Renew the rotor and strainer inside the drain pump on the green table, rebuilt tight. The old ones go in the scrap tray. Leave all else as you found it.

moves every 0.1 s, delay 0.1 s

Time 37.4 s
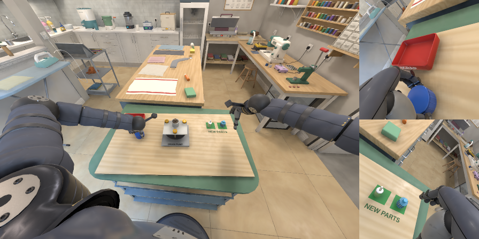C546 R575621364500600500514500599096t515488623i521606624m504606625r487607622l472604602e610554271 L436655365500600500566500425047t516484624i524423625m506422625r490457556l478458551e394561314 E522546

L500500500500503500500t500501500i500498500m500498500
L500498500500503500500t500502500i500497500m500497500
L500488500t500503500i500496500m500496500
L501479500t500508500i500492500m500493500r500501502l500501501
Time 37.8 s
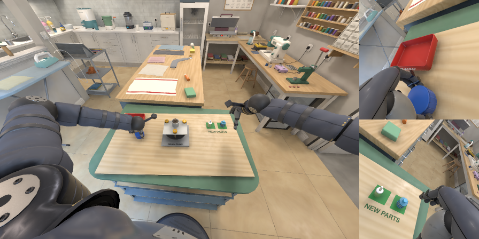C546 R575621364500600500514500599096t515488623i521606624m504606625r487607622l472604602e610554270 L436654365500600500563500422052t516487625i524420625m506420626r490457556l478458551e394561313 E522546

L505475500500503500500t499507500m500493500r501503503l501503503
L511475499500506500500r500502506l501502505
L524474500500512500500r500501504
L535473501500518500500l500500502e504491505
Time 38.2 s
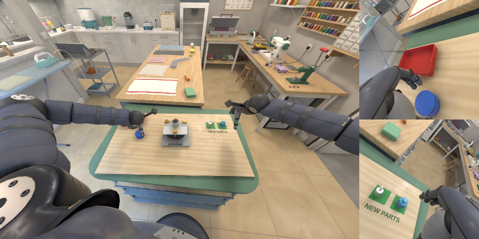C546 R575621364500600500514500599096t515488623i521606624m504606625r487607622l472604602e611554271 L442642365500600500555500416066t515494625i524413625m506413626r490460561l479461555e391557311 E522546

L542472501500522500500r500500502l500499503e507489508
L545473500500523500500t500499500r500500502e510491509
L546475500500524500500r500500502e513491511
L547475500500525500500r500500502l500500501
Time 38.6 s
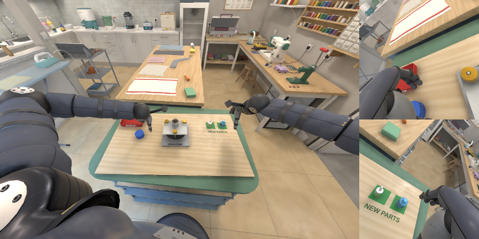C546 R575621364500600500514500599096t515488623i521606624m504606625r487607622l472604602e610554271 L461630365500600500523500403066t515494625i524413625m506412626r490459563l478460558e395553315 E522546

L546475500500524500500r500500502
L546476500500524500500r500500502
L546477501500525499500l501500501e518488512
L544478501500524499500
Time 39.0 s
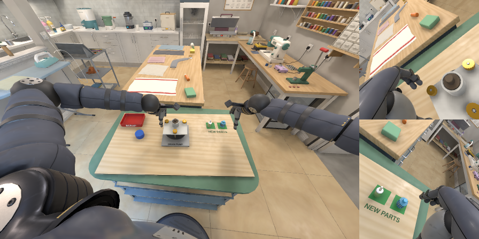C546 R575621364500600500514500599096t515488623i521606624m504606625r487607622l472604602e610554271 L479621365499600500490500400066t515494625i524413625m506412626r490460565l478460559e400550319 E522546

L537481500500519500500l501501501
L528486499500514500500
L515493500500508499500
L504498500
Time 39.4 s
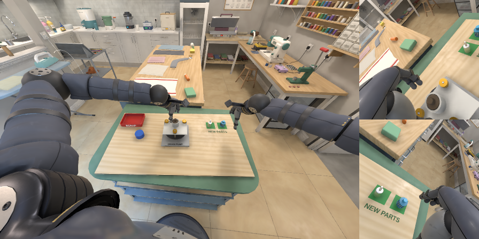C546 R575621364500600500514500599096t515488623i521606624m504606625r487607622l472604602e610554271 L494613365500600500464500407066t515494625i524413625m506412626r490460566l479461560e408545324 E522546

hold
hold
L500500500500500500500t500497500i500504500m500504500
Lt500489500i500512500m500512500
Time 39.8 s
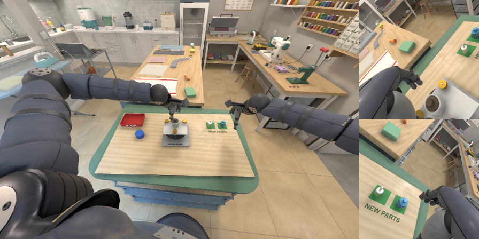C546 R575620364500600500514500599096t515488623i521606624m504606625r487607622l472604602e610554271 L494613365500600500463500407065t515493625i524414625m506413626r490460566l479461560e408545324 E522546

Lm500512500
Lt500490500i500512500m500512500
Lt500490500i500505500m500506500
Lt500491500i500506500m500506500
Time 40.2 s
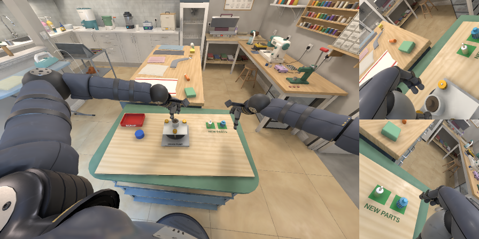C546 R575620364500600500514500599096t515488623i521606624m504606625r487607622l472604602e610554271 L494613365500600500463500407038t515481625i524428626m506427626r490460566l479461560e408545324 E522546

Lt500498499m500503499
Lt501488497i499510498m500510497r500500498l500500498
Lt500494499i499503499m500503499r500501500l500500499
Lt501484496i499506498m500506498r500500498l500499498
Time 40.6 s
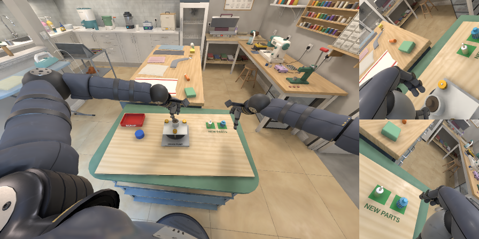C546 R575621364500600500514500599096t515488623i521606624m504606625r487607622l472604602e610554271 L494613365500600500463500407023t516472623i524435625m506434624r490460565l479461559e408545324 E522546

Lt499505501i500496501m500496501r500500501l500500501
hold
R500500500 Lm500496502
Lt500504501
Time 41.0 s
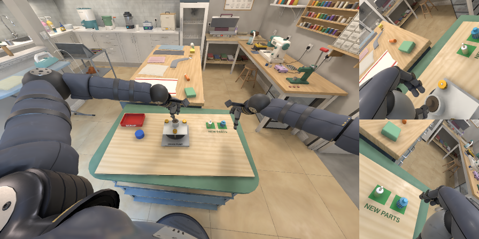C546 R575621364500600500514500599096t515488623i521606624m504606625r487607622l472604602e610554271 L494613365500600500463500407025t515473624i523432625m506432624r490460566l479461559e408545324 E522546

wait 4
L500501500
L500510500
L500519500
L500520500
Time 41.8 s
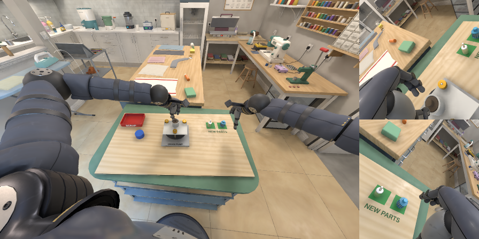C546 R575621364500600500514500599096t515488623i521606624m504606625r487607622l472604602e610554271 L494616365500600500463500407028t515475624i523432625m506432625r490460566l478461559e408547324 E522546

L500515500
L500508499e501500501
hold
hold
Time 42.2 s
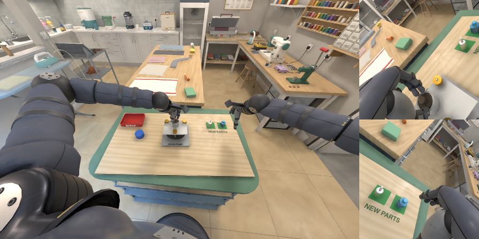C546 R575621364500600500514500599096t515488623i521606624m504606625r487607622l472604602e610554270 L494622365500600500464500407028t515475624i523432625m506432625r490460566l478461559e409549325 E522546

L500500500
Lt500495500i500504500m500504500
Lm500505500
Lt500495500i500505500m500505500
